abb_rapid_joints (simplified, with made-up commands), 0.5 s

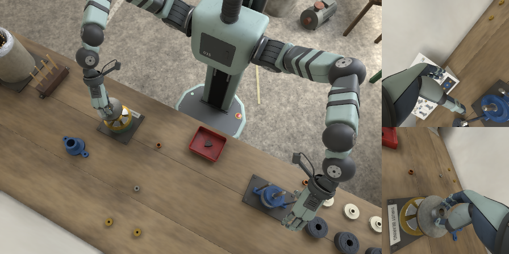R joints 151 43 28 101 32 -28 -63, 527 -253 154, -5 -2 -100, 82 58 -6, 27, tips 12 19 104, 20 58 106, 5 58 105, -8 36 47. L joints 152 43 24 68 50 -33 -64, 567 448 244, -1 1 -100, -100 0 1, 81, tips 13 10 103, 18 -89 104, 3 -89 105, -11 -90 102. Torso joints 657. Base. Camera 765 198 994, -35 -16 -92, -47 88 3
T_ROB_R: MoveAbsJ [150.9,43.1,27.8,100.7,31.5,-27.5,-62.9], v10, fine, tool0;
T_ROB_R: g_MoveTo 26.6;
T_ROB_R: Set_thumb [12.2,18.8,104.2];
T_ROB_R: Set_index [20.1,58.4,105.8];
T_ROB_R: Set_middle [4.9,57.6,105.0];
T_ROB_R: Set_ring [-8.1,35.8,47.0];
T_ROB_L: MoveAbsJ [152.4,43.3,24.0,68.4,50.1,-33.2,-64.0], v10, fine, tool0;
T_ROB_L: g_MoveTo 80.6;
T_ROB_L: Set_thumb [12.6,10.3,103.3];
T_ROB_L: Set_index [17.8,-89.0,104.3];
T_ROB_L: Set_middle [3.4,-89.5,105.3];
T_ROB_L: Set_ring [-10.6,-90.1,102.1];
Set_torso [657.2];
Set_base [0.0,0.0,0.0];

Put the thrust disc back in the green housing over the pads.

T_ROB_R: MoveAbsJ [150.6,42.8,28.7,103.2,31.1,-25.4,-60.8], v30, fine, tool0;
T_ROB_R: g_MoveTo 11.7;
T_ROB_R: Set_thumb [14.6,39.2,98.3];
T_ROB_R: Set_index [18.3,45.3,102.3];
T_ROB_R: Set_middle [4.8,49.5,102.2];
T_ROB_R: Set_ring [-8.1,35.3,47.4];
T_ROB_L: MoveAbsJ [152.5,43.4,24.0,68.5,50.1,-33.1,-64.0], v10, fine, tool0;
